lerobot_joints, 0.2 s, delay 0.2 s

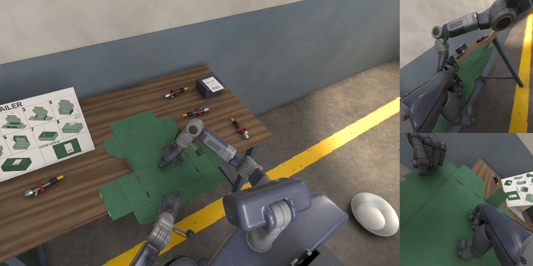R joints 23 60 -48 70 74 -89 -51, 551 -79 0, 1 0 -100, 15 99 0, 30, tips 15 16 107, 16 78 108, 6 43 74, -10 40 66, -22 39 60. L joints 65 52 -109 131 27 -46 27, 370 13 -4, 26 -30 -92, -61 69 -39, 30, tips 16 -16 107, 16 -78 107, 6 -43 74, -10 -40 66, -22 -39 60. Torso joints 424. Base. Camera -49 333 1085, 48 -45 -75, -60 -79 9
{"right_j1.pos": 23.4, "right_j2.pos": 59.8, "right_j3.pos": -48.2, "right_j4.pos": 69.8, "right_j5.pos": 73.7, "right_j6.pos": -88.6, "right_j7.pos": -50.9, "right_grip.pos": 31, "right_thumb_x.pos": 15.5, "right_thumb_y.pos": 15.9, "right_thumb_z.pos": 107.3, "right_index_x.pos": 15.8, "right_index_y.pos": 78.1, "right_index_z.pos": 107.8, "right_middle_x.pos": 6.2, "right_middle_y.pos": 43.4, "right_middle_z.pos": 74.4, "right_ring_x.pos": -9.9, "right_ring_y.pos": 40.1, "right_ring_z.pos": 65.9, "right_little_x.pos": -21.5, "right_little_y.pos": 38.8, "right_little_z.pos": 59.5, "left_j1.pos": 65.2, "left_j2.pos": 52.1, "left_j3.pos": -108.7, "left_j4.pos": 131.1, "left_j5.pos": 26.6, "left_j6.pos": -46.1, "left_j7.pos": 27.0, "left_grip.pos": 31, "left_thumb_x.pos": 16.1, "left_thumb_y.pos": -16.2, "left_thumb_z.pos": 106.8, "left_index_x.pos": 15.9, "left_index_y.pos": -78.0, "left_index_z.pos": 107.4, "left_middle_x.pos": 6.2, "left_middle_y.pos": -43.4, "left_middle_z.pos": 74.3, "left_ring_x.pos": -9.9, "left_ring_y.pos": -40.1, "left_ring_z.pos": 65.9, "left_little_x.pos": -21.5, "left_little_y.pos": -38.8, "left_little_z.pos": 59.5, "t1.pos": 424.5, "forward.pos": 0.0, "left.pos": 0.0, "turn_left.pos": 0.0}

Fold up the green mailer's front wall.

{"right_j1.pos": 23.5, "right_j2.pos": 58.9, "right_j3.pos": -48.4, "right_j4.pos": 68.9, "right_j5.pos": 73.5, "right_j6.pos": -88.1, "right_j7.pos": -51.9, "right_grip.pos": 35, "right_thumb_x.pos": 14.0, "right_thumb_y.pos": 12.7, "right_thumb_z.pos": 107.4, "right_index_x.pos": 14.9, "right_index_y.pos": 80.8, "right_index_z.pos": 109.3, "right_middle_x.pos": 6.2, "right_middle_y.pos": 43.3, "right_middle_z.pos": 74.5, "right_ring_x.pos": -9.9, "right_ring_y.pos": 40.1, "right_ring_z.pos": 66.0, "right_little_x.pos": -20.9, "right_little_y.pos": 38.8, "right_little_z.pos": 58.7, "left_j1.pos": 53.8, "left_j2.pos": 55.3, "left_j3.pos": -94.6, "left_j4.pos": 127.9, "left_j5.pos": 32.2, "left_j6.pos": -54.8, "left_j7.pos": 30.7, "left_grip.pos": 31, "left_thumb_x.pos": 16.5, "left_thumb_y.pos": -16.0, "left_thumb_z.pos": 106.6, "left_index_x.pos": 15.7, "left_index_y.pos": -78.0, "left_index_z.pos": 107.4, "left_middle_x.pos": 6.2, "left_middle_y.pos": -43.4, "left_middle_z.pos": 74.4, "left_ring_x.pos": -9.9, "left_ring_y.pos": -40.1, "left_ring_z.pos": 65.9, "left_little_x.pos": -20.9, "left_little_y.pos": -38.8, "left_little_z.pos": 58.7, "t1.pos": 423.6, "forward.pos": 0.0, "left.pos": -0.1, "turn_left.pos": 0.0}
